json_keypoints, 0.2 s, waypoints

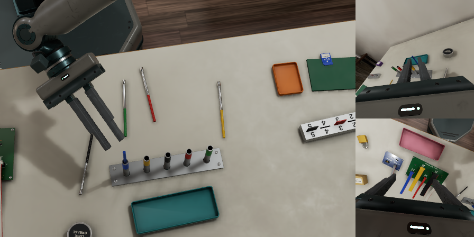R 603 -399 174, 0 0 -100, 0 100 0, 128. L 741 0 145, 88 30 -37, 17 -93 -34, 22. Camera 1145 -68 1258, -34 17 -93, 34 94 5
{"right": {"points": [602.9, -399.2, 294.4, 602.8, -473.0, 174.3, 602.8, -325.0, 174.6]}, "left": {"points": [635.4, -35.9, 188.8, 744.7, -19.5, 137.6, 737.6, 19.0, 151.6]}}

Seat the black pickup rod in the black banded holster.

{"right": {"points": [603.1, -398.8, 294.5, 603.0, -472.7, 174.4, 603.1, -324.7, 174.5]}, "left": {"points": [629.8, -36.7, 202.0, 724.9, -22.5, 126.9, 732.1, 10.9, 155.5]}}
